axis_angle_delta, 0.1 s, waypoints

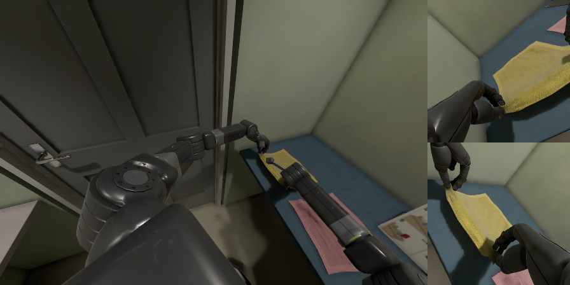R 556 102 82, 4 -1 -100, 100 1 4, 2, tips 16 40 123, 23 59 125, 6 55 125, -11 43 56, -22 42 51. L 636 310 80, 3 -1 -100, -93 36 -3, 0, tips 16 -48 124, 24 -63 127, 6 -64 125, -10 -42 57, -22 -42 51. Base. Head 48 43. Camera 50 65 688, 49 54 -68, 74 -67 0

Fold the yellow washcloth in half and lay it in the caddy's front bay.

right position: 0.9 -0.4 8.1; rotation: -0.40 -0.91 -0.12 8.2; gripper: 0.0; thumb: 0.1 1.6 -0.6; index: -0.2 -1.1 -0.4; middle: -0.1 -1.1 -0.5; ring: 0.0 0.0 0.0; little: 0.1 -0.1 0.1
left position: 0.9 -0.4 8.1; rotation: -0.34 -0.93 -0.12 8.4; gripper: 0.0; thumb: 0.2 -2.0 -0.9; index: -0.2 1.5 -0.6; middle: -0.1 1.1 -0.4; ring: -0.1 -0.1 -0.1; little: 0.1 0.1 0.0
base: 0.0 0.0 0.0
head: -0.8 0.0
